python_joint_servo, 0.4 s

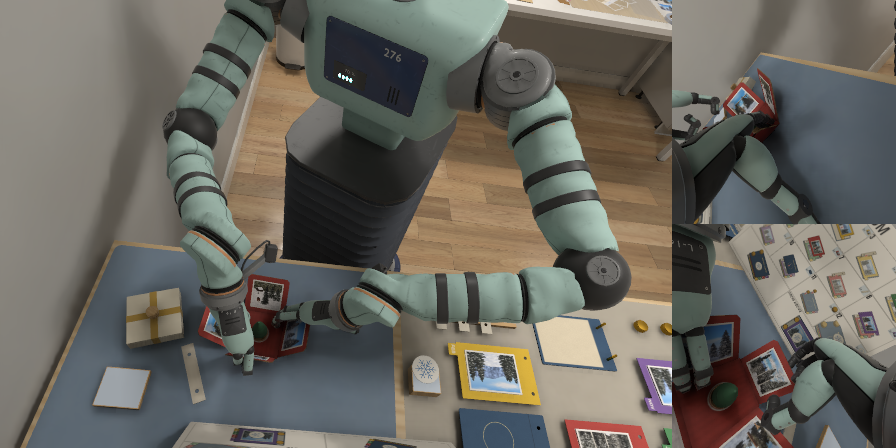R joints 61 12 -41 74 67 -87 32, 550 47 862, -7 -8 -99, 68 72 -11, 28, tips 13 11 91, 13 68 92, 5 36 62. L joints 62 58 -77 108 83 -47 9, 436 125 805, -4 9 -100, -38 92 9, 81, tips 13 31 89, 18 -110 90, 4 -111 91. Torso joints 245. Base. Camera 719 220 1528, -56 -20 -80, -49 86 13
right.servo_j([1.058, 0.218, -0.717, 1.300, 1.163, -1.520, 0.566])
right.gripper.move(0.028)
right.move_thumb(0.013, 0.011, 0.091)
right.move_index(0.013, 0.068, 0.092)
right.move_middle(0.005, 0.036, 0.062)
left.servo_j([1.082, 1.010, -1.342, 1.881, 1.455, -0.828, 0.158])
left.gripper.move(0.081)
left.move_thumb(0.013, 0.031, 0.089)
left.move_index(0.018, -0.110, 0.090)
left.move_middle(0.004, -0.111, 0.091)
torso.move(0.245)
base.move(0.000, 0.000, 0.000)

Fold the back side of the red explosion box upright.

right.servo_j([1.010, 0.217, -0.729, 1.393, 1.031, -1.540, 0.781])
right.gripper.move(0.024)
right.move_thumb(0.014, 0.017, 0.090)
right.move_index(0.013, 0.070, 0.092)
left.servo_j([1.087, 1.005, -1.348, 1.876, 1.461, -0.841, 0.163])
left.move_thumb(0.013, 0.032, 0.088)
left.move_middle(0.004, -0.106, 0.093)
